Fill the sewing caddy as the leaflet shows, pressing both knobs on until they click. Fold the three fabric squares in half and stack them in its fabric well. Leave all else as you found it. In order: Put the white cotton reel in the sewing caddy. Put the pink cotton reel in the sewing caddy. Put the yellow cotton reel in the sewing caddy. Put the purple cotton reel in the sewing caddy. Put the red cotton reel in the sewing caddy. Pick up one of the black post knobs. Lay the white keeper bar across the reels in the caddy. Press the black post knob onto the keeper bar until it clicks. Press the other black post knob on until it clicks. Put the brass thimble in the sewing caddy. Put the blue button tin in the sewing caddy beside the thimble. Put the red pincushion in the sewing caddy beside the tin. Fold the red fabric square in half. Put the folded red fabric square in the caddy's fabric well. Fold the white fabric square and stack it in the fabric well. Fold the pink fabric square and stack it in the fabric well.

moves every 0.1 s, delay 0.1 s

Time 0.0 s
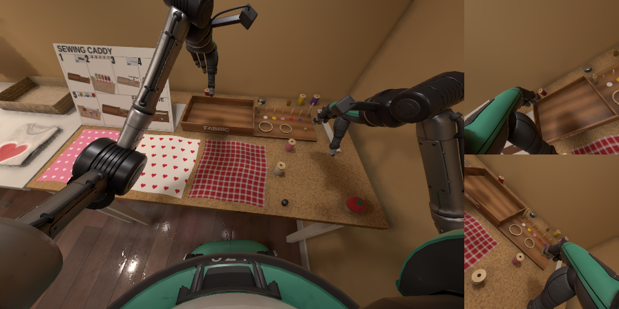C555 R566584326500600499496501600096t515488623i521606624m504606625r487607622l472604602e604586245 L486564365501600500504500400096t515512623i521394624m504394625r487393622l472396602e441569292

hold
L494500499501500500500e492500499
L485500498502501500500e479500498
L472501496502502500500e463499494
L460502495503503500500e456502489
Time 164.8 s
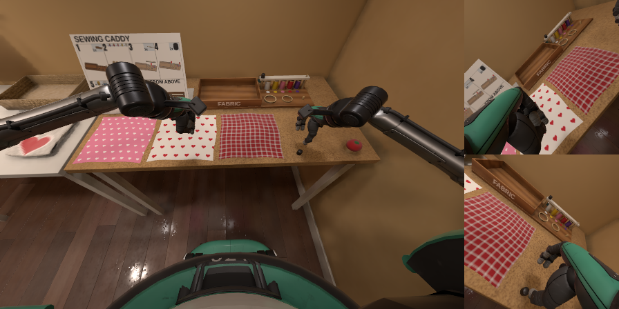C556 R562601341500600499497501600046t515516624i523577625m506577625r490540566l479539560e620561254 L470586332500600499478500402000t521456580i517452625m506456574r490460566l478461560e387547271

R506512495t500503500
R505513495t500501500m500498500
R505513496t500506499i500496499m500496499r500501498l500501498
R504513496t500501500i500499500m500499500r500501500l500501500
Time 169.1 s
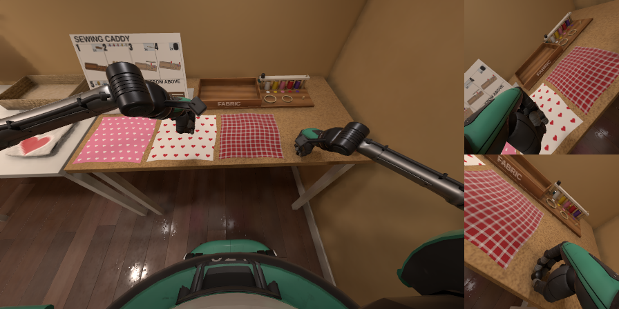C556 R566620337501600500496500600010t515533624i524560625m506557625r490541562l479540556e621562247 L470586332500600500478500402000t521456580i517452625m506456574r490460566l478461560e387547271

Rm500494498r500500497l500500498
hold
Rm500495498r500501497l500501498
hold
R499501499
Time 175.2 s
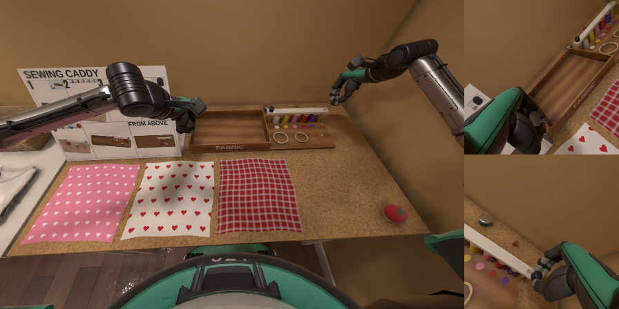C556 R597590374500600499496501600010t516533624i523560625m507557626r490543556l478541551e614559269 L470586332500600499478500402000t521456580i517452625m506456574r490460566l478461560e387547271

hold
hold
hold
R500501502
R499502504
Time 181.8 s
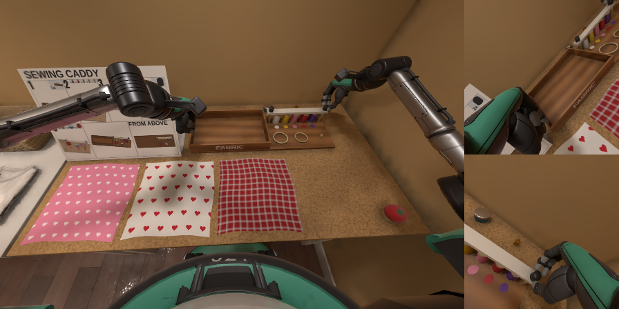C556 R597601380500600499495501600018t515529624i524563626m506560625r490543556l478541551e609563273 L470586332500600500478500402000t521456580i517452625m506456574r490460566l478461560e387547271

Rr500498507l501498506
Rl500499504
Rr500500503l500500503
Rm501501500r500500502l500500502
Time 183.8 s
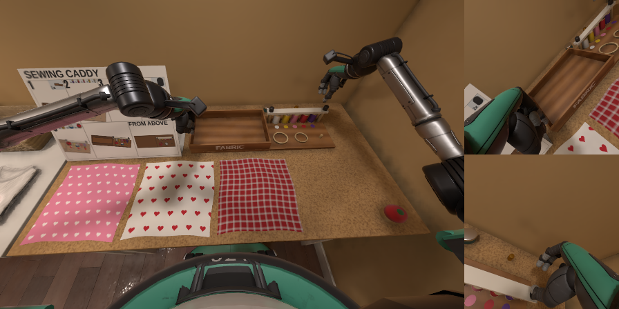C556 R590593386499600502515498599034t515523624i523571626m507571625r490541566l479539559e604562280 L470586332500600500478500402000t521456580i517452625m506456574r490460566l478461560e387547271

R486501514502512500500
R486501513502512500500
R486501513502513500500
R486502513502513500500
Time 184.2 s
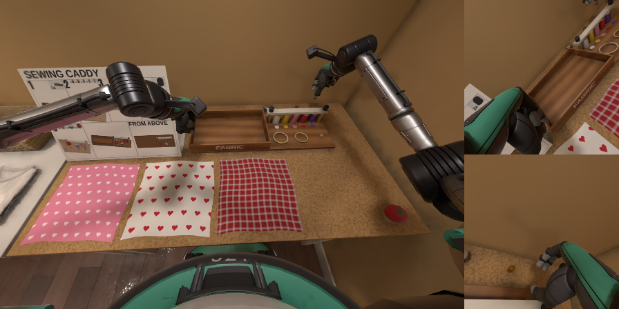C556 R584593392499600504534496594034t515523624i523571626m507571625r490541566l479539559e596563286 L470586332500600500478500402000t521456580i517452625m506456574r490460566l478461560e387547271

R486502513502512500500
R488506511501511500500
R492512509501509500500
R496518507501507500500
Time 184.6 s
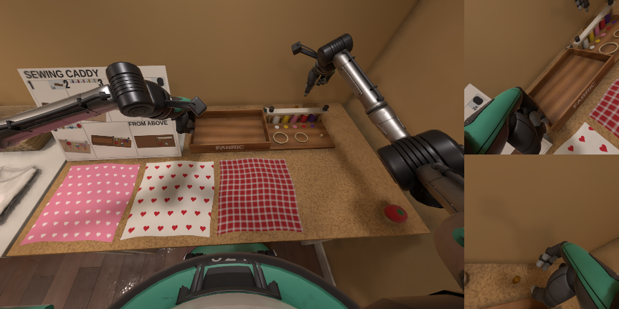C556 R578595398500600507550494586034t515523624i523571626m507571625r490541566l479539559e588563291 L470586332500600500478500402000t521456580i517452625m506456574r490460566l478461560e387547271

R498523505501505500500
R499526504501504500500
R500527504501504500500
R500524504502504501500
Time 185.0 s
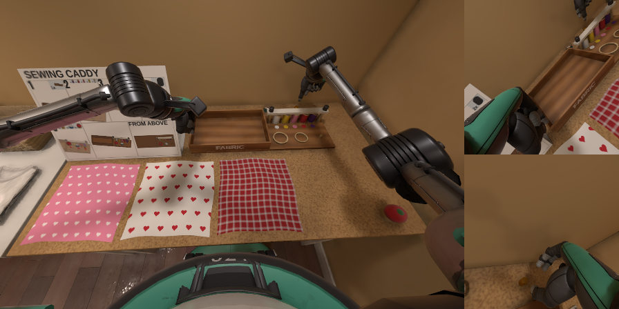C556 R577604400500600508557493582034t515523624i523571626m507571625r490541566l479539559e583564293 L470586332500600500478500402000t521456580i517452625m506456574r490460566l478461560e387547271

R500518503
R500511501501502500500
R500505500
hold
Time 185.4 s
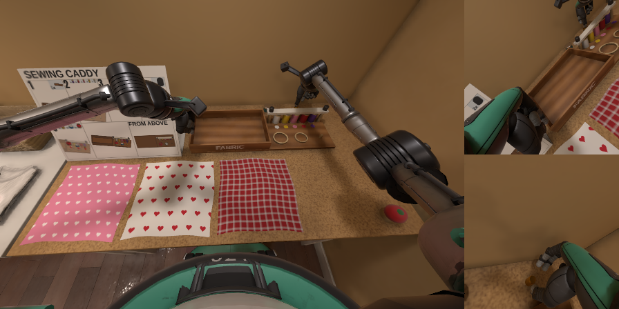C556 R577612402500600509561493579034t515523624i523571626m507571625r490541566l479539559e580566293 L470586332500600500478500402000t521456580i517452625m506456574r490460566l478461560e387547271

hold
hold
R500502500
R500504500
R499508500
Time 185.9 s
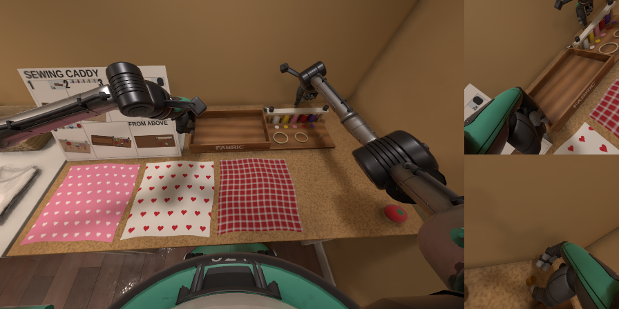C556 R577613402500600510561492579034t515523624i523571626m507571625r490541566l479539559e579566293 L470586332500600500478500402000t521456580i517452625m506456574r490460566l478461560e387547271

R500510499
R500511499
R500511500500499500500
R499509500
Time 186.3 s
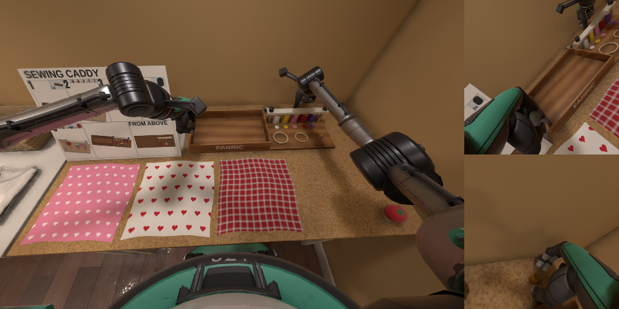C556 R577617402500600510561492579034t515523624i523571626m507571625r490541566l479539559e579567293 L470586332500600499478500402000t521456580i517452625m506456574r490460566l478461560e387547271

R499506500
R500502500
hold
hold
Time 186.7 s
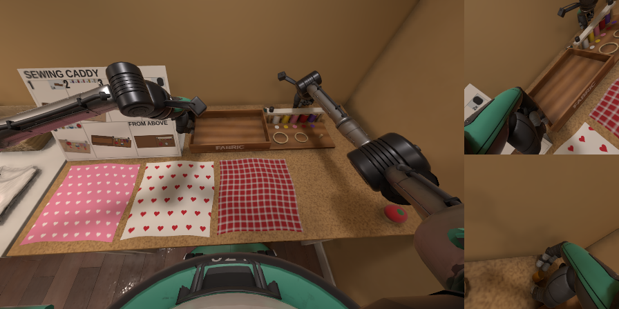C556 R577620402500600509561492579034t515523624i523571626m507571625r490541566l479539559e578568293 L470586332500600499478500402000t521456580i517452625m506456574r490460566l478461560e387547271

hold
Rt500505500i500494500m500495500
hold
Ri500494500m500495500
Rt500504500i500494500m500495500
Rt500504500i500494500m500495500
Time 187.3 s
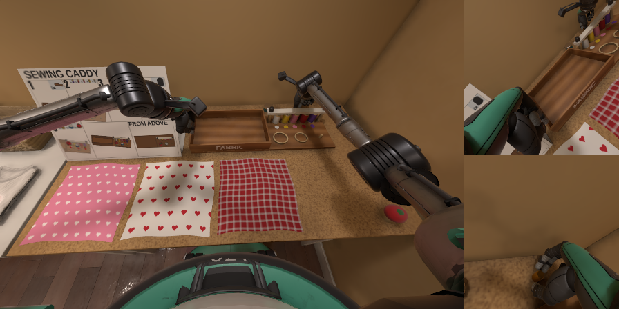C556 R577620402500600510561492579024t515527624i523565626m507566625r490541566l479539559e578568293 L470586332500600500478500402000t521456580i517452625m506456574r490460566l478461560e387547271

Rt500504500i500494500m500495500
Rt500504500i500494500m500495500
Rt500504500i500494500m500495500
Rt500499500i500498499m500495500
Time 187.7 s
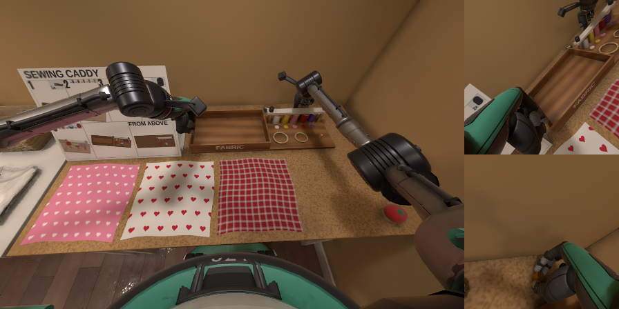C556 R577620402500600510561492579014t515531624i524559626m507560625r490541566l479539559e578568293 L470586332500600500478500402000t521456580i517452625m506456574r490460566l478461560e387547271

Rt501503499i500497498m500499499
Rt501508498i499496498m499498498r500500498l500500499
Rt501513497i499495499m499498498r500500497l500500497
Rm499497499
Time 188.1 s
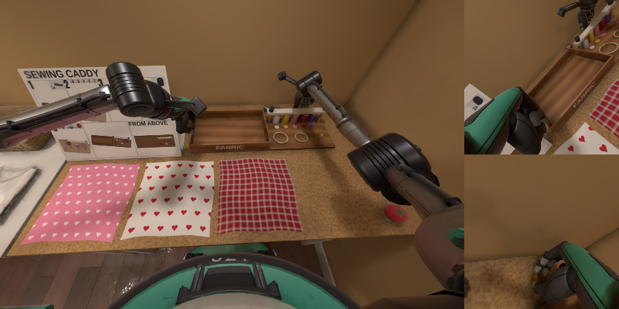C556 R577620402500600510561492579012t515531624i524557625m507558625r490541566l479539559e578568293 L470586332500600500478500402000t521456580i517452625m506456574r490460566l478461560e387547271

Ri499493498m500496498r500500497l501500497
Rm500495498r500500497
Rl501501498
Rt501510497r500500497l500500498
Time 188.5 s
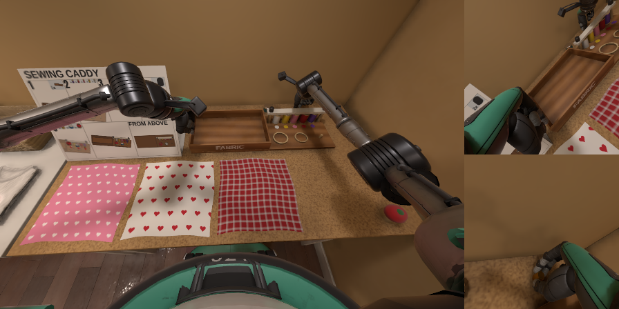C556 R577620402500600510561492579009t515533624i524556626m506559625r490541562l479540555e578568293 L470586332500600500478500402000t521456580i517452625m506456574r490460566l478461560e387547271

R500496499l500500498
R500490499m500494498r500501497l500500498e506496501
R500481499r500501497l500501498
R500473499
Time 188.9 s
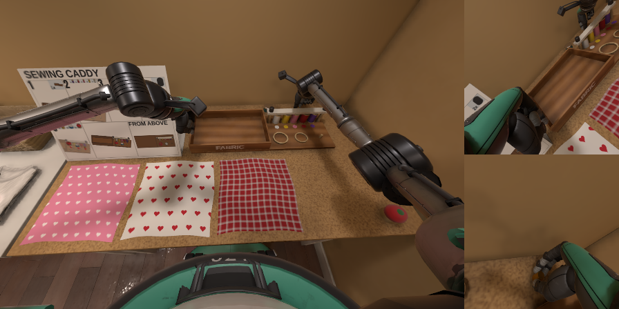C556 R577618401500600509561492579009t515533624i525556626m506559625r490541559l479540553e579567293 L470586332500600499478500402000t521456580i517452625m506456574r490460566l478461560e387547271

R500469498
R500468498499500500500t501511497i498493498r500501499l500501499
R501468497
R501471496
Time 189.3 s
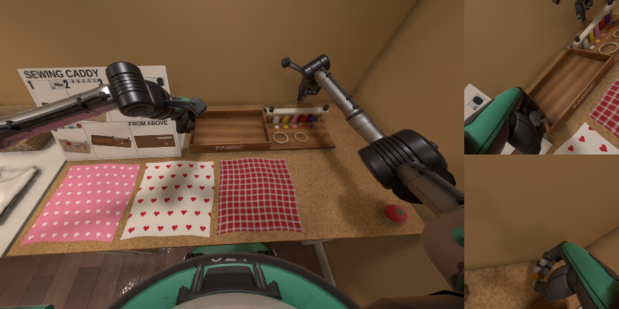C556 R577606401500600509561492579009t515533624i525556626m506558625r490542557l478541551e582564293 L470585332500600500478500402000t521456580i517452625m506456574r490460566l478461560e387547271

R503477491
R506484484
R508491477
R509496472
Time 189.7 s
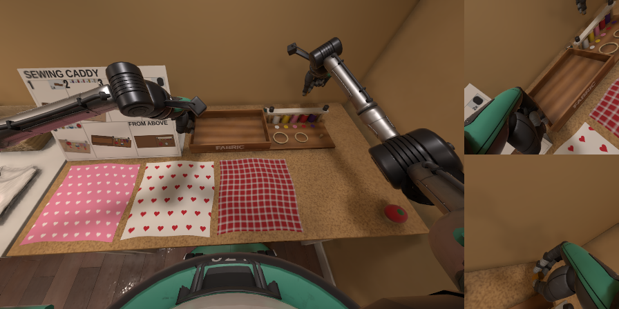C556 R578596397500600509561493579009t515533624i524556626m506558625r490542556l478542551e587564291 L470586332500600499478500402000t521456580i517452625m506456574r490460566l478461560e387547271

R510499470e526507478
R511500469e526505477
R511501469e524504476
R510500469e522502476
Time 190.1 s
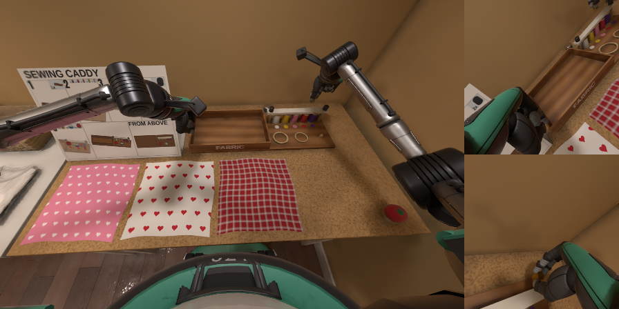C556 R582595384500600509561492579009t515533624i524556626m506558625r490542556l478542551e598567282 L470585332500600499478500402000t521456580i517452625m506456574r490460566l478461560e387547271

R510500469e522500476
R510500470
R510502470
R510503471
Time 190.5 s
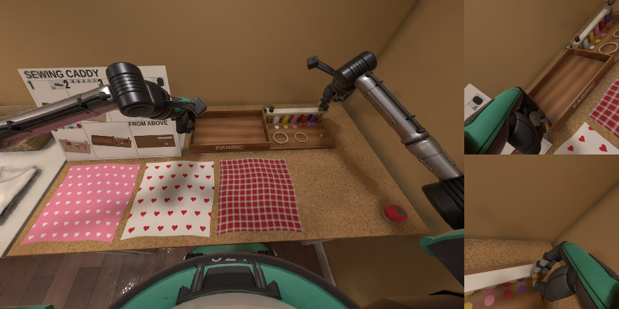C556 R587595371500600509561492579009t515533624i524556626m506558625r490542556l478542551e607567271 L470586332500600499478499402000t521456580i517452625m506456574r490460566l478461560e387547271

R508508475
R505514479
R503521484
R502527488
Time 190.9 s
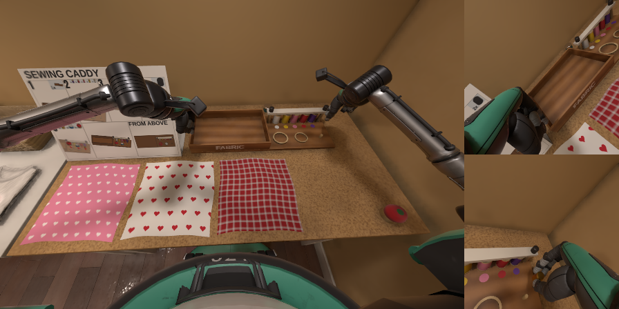C556 R590598361500600509561493579009t515533624i524556626m506558625r490542556l478542551e614566261 L470585332500600500478500402000t521456580i517452625m506456574r490460566l478461560e387547271

R501526491
R500521493
R500513495
hold
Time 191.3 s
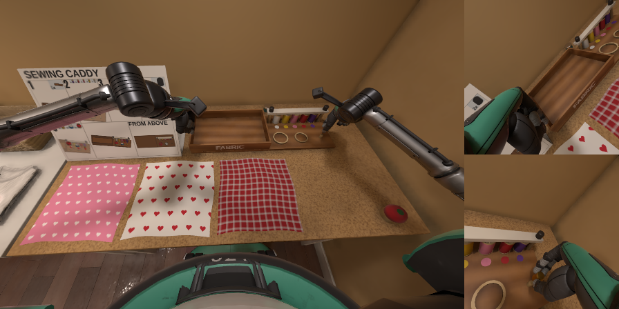C556 R590609356500600509561493579009t515533624i524556626m506558625r490542556l478542551e616567256 L470586332500600499478500402000t521456580i517452625m506456574r490460566l478461560e387547271

hold
hold
R500501500
R500503500
R500504500
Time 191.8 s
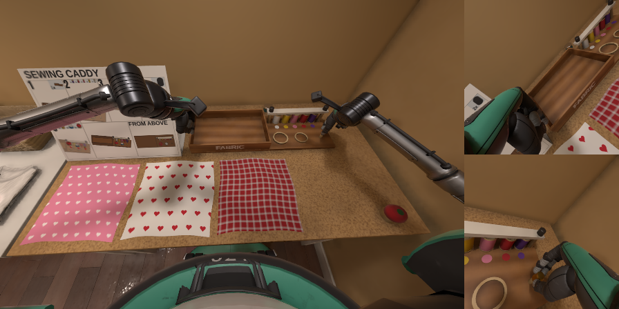C556 R590610356500600509561493579009t515533624i524556626m506558625r490542556l478542551e616568256 L470586332500600500478500402000t521456580i517452625m506456574r490460566l478461560e387547271

R500504500
R500504500
R500504500
R500504500
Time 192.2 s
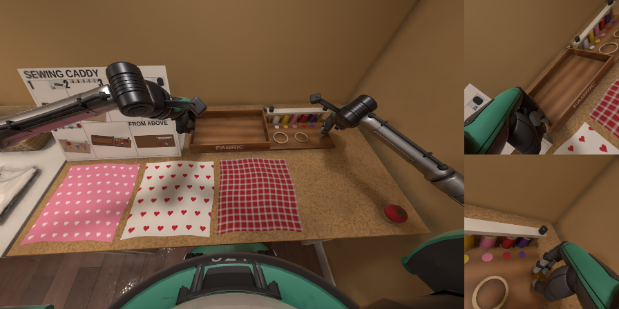C556 R590612356500600509561493579009t515533624i524556626m506558625r490542556l478542551e615568255 L470586332500600500478500402000t521456580i517452625m506456574r490460566l478461560e387547271

R500504500
R500504500
R500505500
R500505500
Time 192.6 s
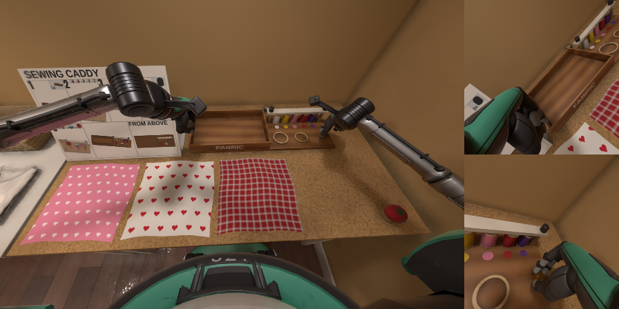C556 R590614356500600509561493579009t515533624i524556626m506558625r490542556l478542551e615569255 L470586332500600500478500402000t521456580i517452625m506456574r490460566l478461560e387547271

R500504499e501498500
R500504499
R500503500
R500503500
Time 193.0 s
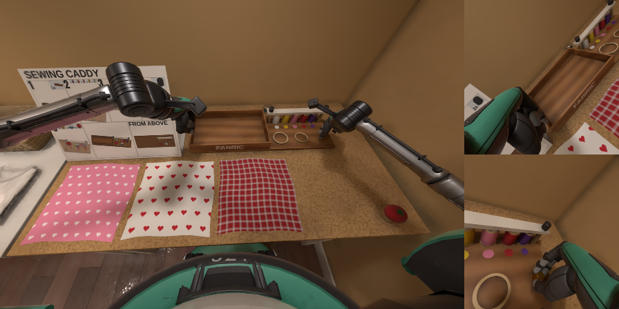C556 R591616356500600509561493579009t515533624i524556626m506558625r490542556l478542551e615569255 L470586332500600500478500402000t521456580i517452625m506456574r490460566l478461560e387547271

hold
R500501500
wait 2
Rt501506499i499496499m500498499
Rt500499500i500499500m500499500
Ri500501500m500501500
Rt500499500i500502500m500502500
Rt500499500i500503500m500503500
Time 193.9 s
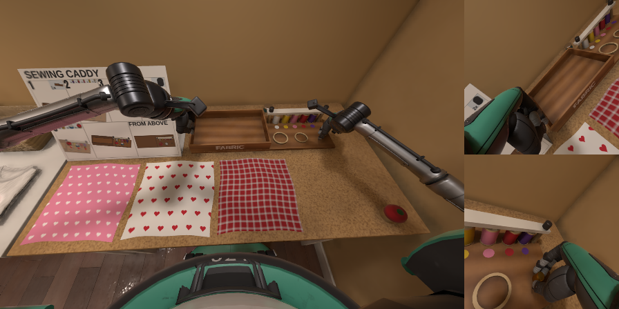C556 R591617356500600509561493579012t515531625i525557626m506559626r490542556l478542551e615569255 L470586332500600500478500402000t521456580i517452625m506456574r490460566l478461560e387547271

Rt500498500i500503500m500503500
Rt500492500i499511500m500508500r500499502l500499503
Ri499512499m500508500r500498506
Rt500495500i499509499l500498506
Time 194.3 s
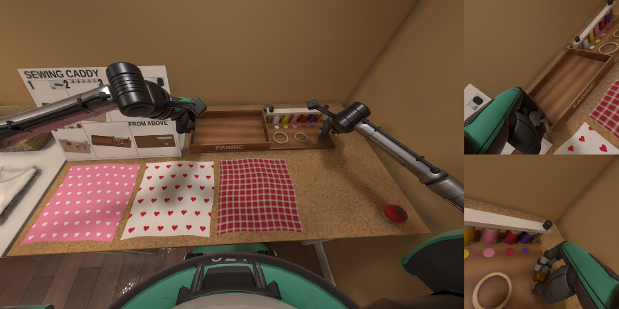C556 R591617356500600509561493579024t514526625i524564626m506565625r490541558l478541552e615569255 L470586332500600500478500402000t521456580i517452625m506456574r490460566l478461560e387547271

Rm500503500
Rr500500502l500500503
Rr500500502l501500502
Rr500500502
Rr500500502
Rr500500502l500500501
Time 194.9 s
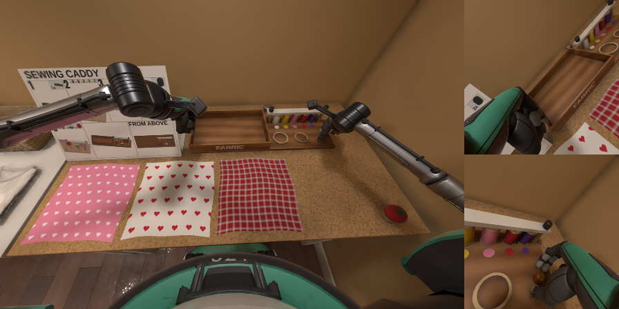C556 R591617356500600509561493579032t514523625i523570625m506570625r490540564l479539558e615569255 L470586332500600500478500402000t521456580i517452625m506456574r490460566l478461560e387547271

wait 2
R500493500t501495500i500505500m500505500
R500485499t501490500i500510500m500510500
R500476500
R500470500
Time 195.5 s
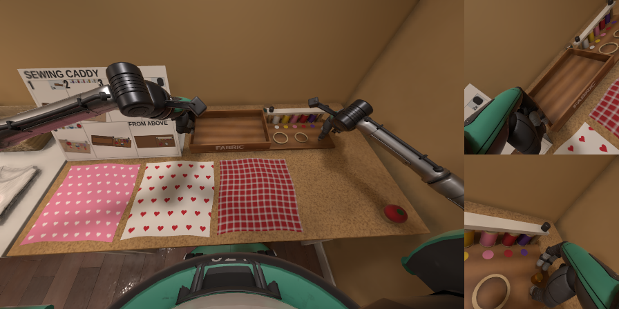C556 R590614356500600509561493579041t515519625i523575625m506575626r490540566l479539559e615568255 L470586332500600499478500402000t521456580i517452625m506456574r490460566l478461560e387547271

R499468501
R496472503500501500500
R492478508
R486485513500502501500
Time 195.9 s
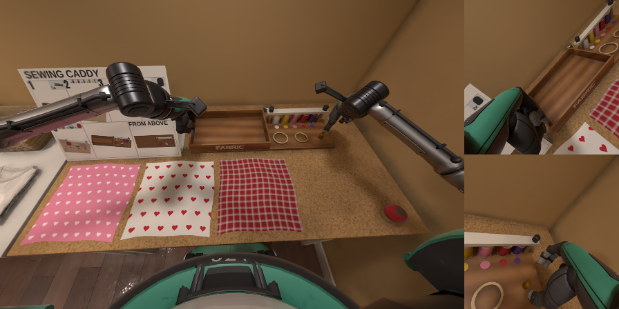C556 R590602356500600509561493579052t515513625i523580625m506580626r490540566l479539559e616566258 L470586332500600500478500402000t521456580i517452625m506456574r490460566l478461560e387547271

R481491518500503501500
R478496521501503500500
R477497522501503500500
R477498522501503500500
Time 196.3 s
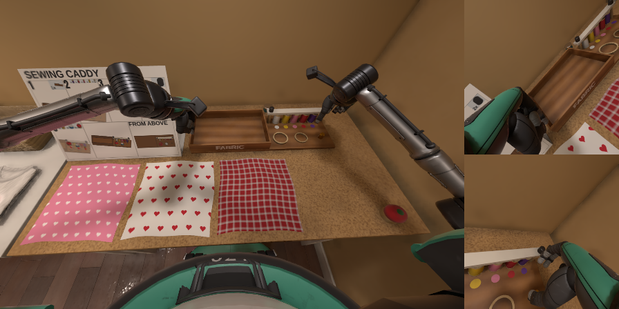C556 R582597364499600509564493577052t515513625i523580625m506580626r490540566l479539559e609569267 L470586332500600500478500402000t521456580i517452625m506456574r490460566l478461560e387547271

R476498522501503500500
R476498522501503500500
R476497522501503501500
R477497522501503501500
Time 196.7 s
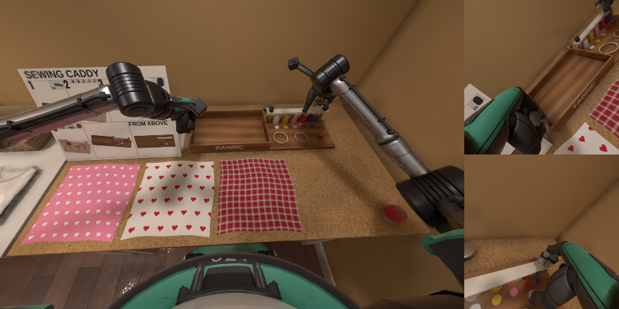C556 R572597373500599510567493574052t515513625i523580625m506580626r490540566l479539559e598572278 L470586332500600500478500402000t521456580i517452625m506456574r490460566l478461560e387547271

R477498522501503500500e477495521
R476498522502503500500
R476497521501503500500
R476497521501503500500
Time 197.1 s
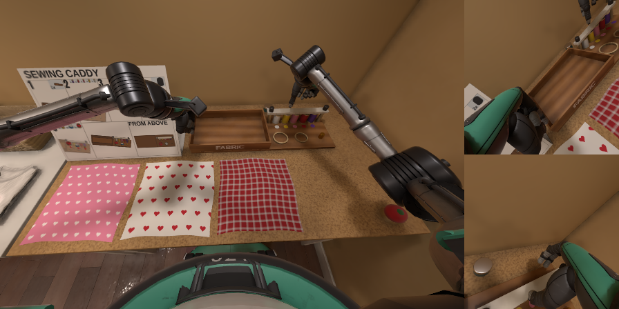C556 R562596383499599511571492570052t515513625i523580625m506580626r490540566l479539559e587570287 L470585332500600499478500402000t521456580i517452625m506456574r490460566l478461560e387547271

R477497522501503500500
R477498522501503501500
R478500521502503501500
R480505519502503500500
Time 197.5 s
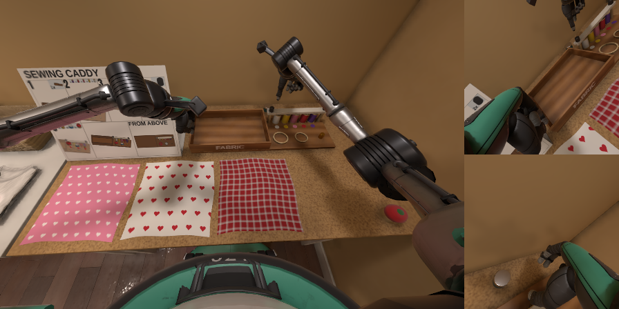C556 R552595392499599512574492567052t515513625i523580625m506580626r490540566l479539559e574566296 L470585332500600500478500402000t521456580i517452625m506456574r490460566l478461560e387547271

R485513515
R489520511
R493527508
R495529507
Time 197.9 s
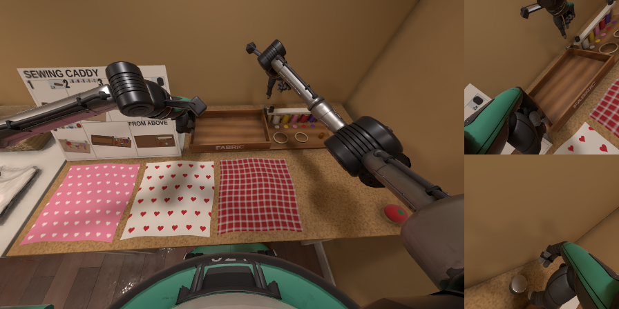C556 R545600399500599513576492565052t515513625i523580625m506580626r490540566l479539559e564562299 L470585332500600500478500402000t521456580i517452625m506456574r490460566l478461560e387547271

R496525505
R497517503
R498509502
hold
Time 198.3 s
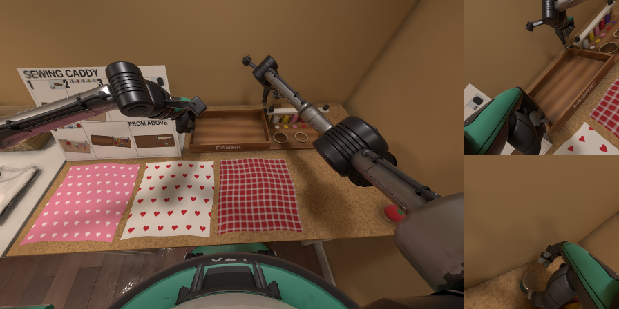C556 R543610401500599513576491565052t515513625i523580625m506580626r490540566l479539559e558563299 L470585332500600499478500402000t521456580i517452625m506456574r490460566l478461560e387547271

hold
hold
R501501499
R500503499
R500505500
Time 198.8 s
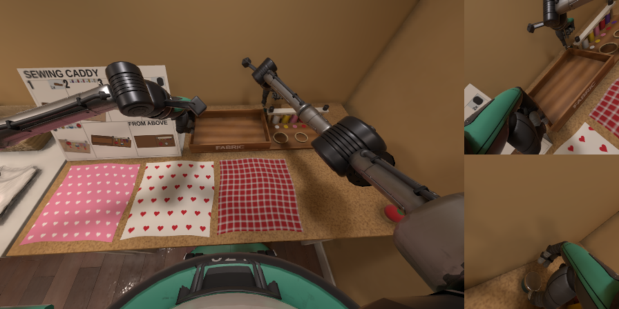C556 R543611402500599514576491565052t515513625i523580625m506580626r490540566l479539559e558563299 L470585332500600500478500402000t521456580i517452625m506456574r490460566l478461560e387547271

R500506500
R500505500
R500505499
R500506499
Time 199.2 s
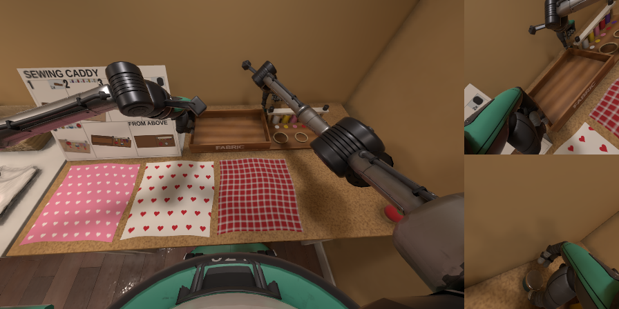C556 R543613402500599514576491565052t515513625i523580625m506580626r490540566l479539559e557563299 L470585332500600499478500402000t521456580i517452625m506456574r490460566l478461560e387547271

R500506499
R500505500
R500505500
R500505500
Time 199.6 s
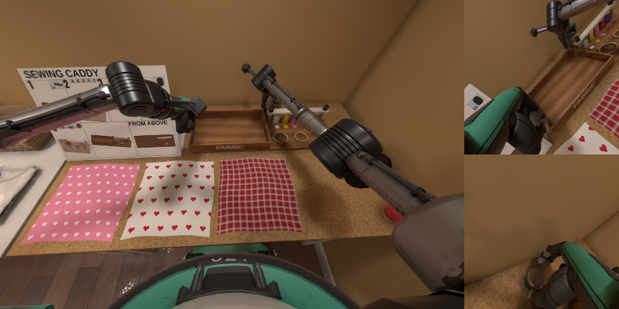C556 R543616402500599514576491565052t515513625i523580625m506580626r490540566l479539559e557564299 L470585332500600500478500402000t521456580i517452625m506456574r490460566l478461560e387547271

R500506499
R500505499
R500504500
hold
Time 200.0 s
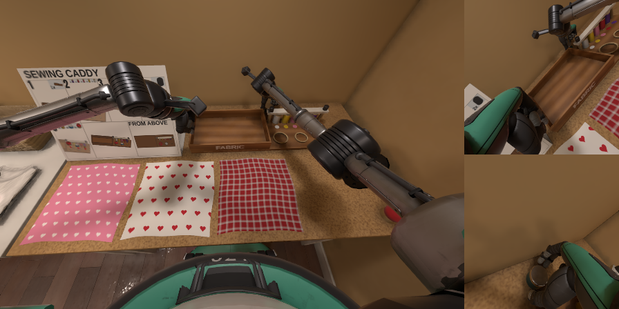C556 R543619401500599514576491565052t515513625i523580625m506580626r490540566l479539559e556564299 L470585332500600500478500402000t521456580i517452625m506456574r490460566l478461560e387547271

hold
hold
Rt500505500i500497500m500497500
Rt500507500i500495500m500495500
Rm500495500
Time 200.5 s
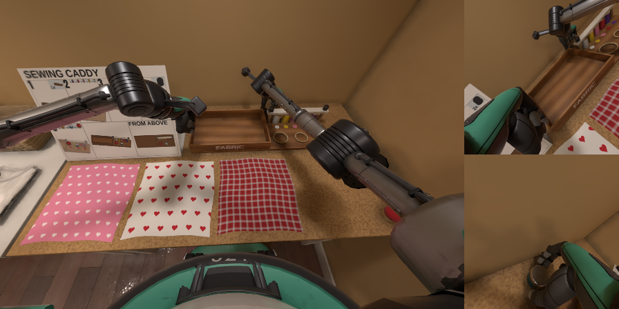C556 R543619402500599514576491565048t515516625i523579625m506579626r490540566l479539559e555564299 L470585332500600500478500402000t521456580i517452625m506456574r490460566l478461560e387547271

Rt500505500i500495500m500495500
Rt500504500i500495500m500495500
Rt500505500i500495500m500495500
Rt500500499i501500500m500494500
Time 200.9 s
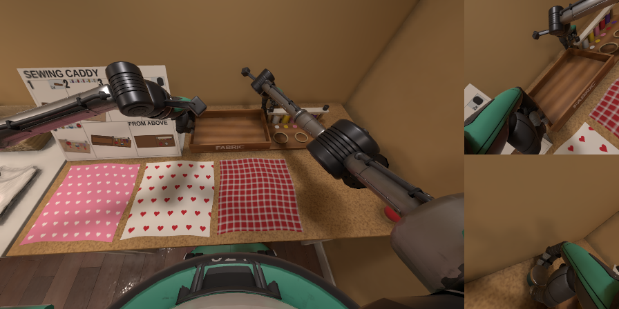C556 R543619402500599514576491565036t515521625i524572625m506572626r490540566l479539559e555564299 L470585332500600500478500402000t521456580i517452625m506456574r490460566l478461560e387547271

Rt500504499i500499500m500498499
Rt500509498i499497499m500497498r500500498l500500499
Rt500513498i499495499m500497498r500500497l501500497
Rt500509499i500497500m500497499
Ri500496499m500496499r500500497
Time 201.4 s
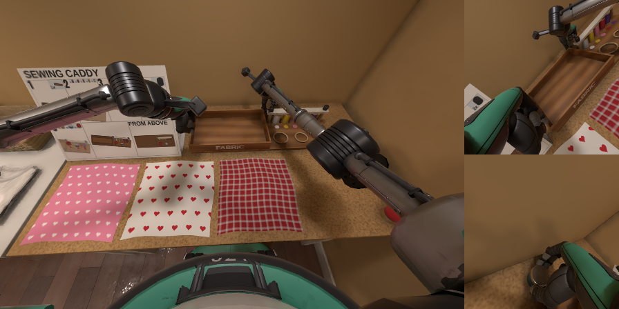C556 R543619401500599514576491565035t515522624i523572625m506571625r490540564l479540558e556564299 L470585332500600499478500402000t521456580i517452625m506456574r490460566l478461560e387547271

Rr500500497l500500498
Rl500500498
Rt501509498r500500497l500500498
R500498500l500501498
